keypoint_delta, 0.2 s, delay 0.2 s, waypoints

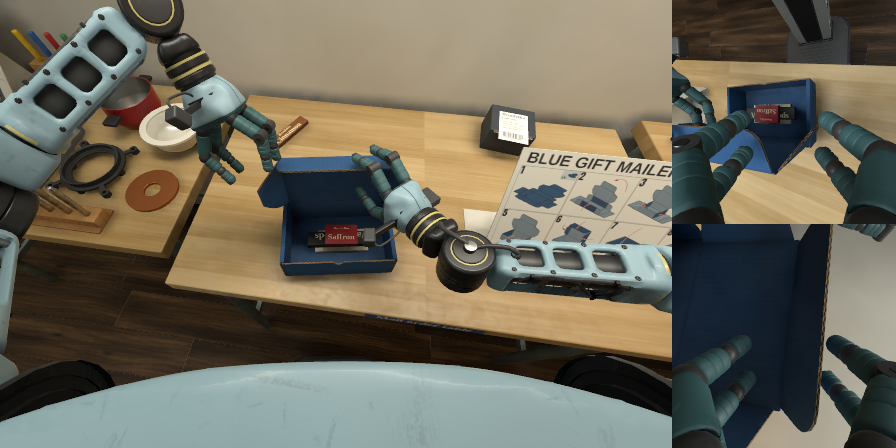R 57 400 329, -53 17 83, -13 -98 12, 63, tips 19 -35 131, 19 44 129, -19 40 130, -19 -35 131. L -140 361 315, 37 86 -36, -92 40 -1, 58, tips 18 37 131, 19 -37 131, -19 -37 131, -19 37 131. Base. Head 0 60. Camera 631, 0 87 49, 100 0 0

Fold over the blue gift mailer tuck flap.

R565434528490568420449596450t500499500i500494502m500497501r500498500 L500500500496502501504498501t500501500i500500500m500500500r500501500 B500500500 E498500
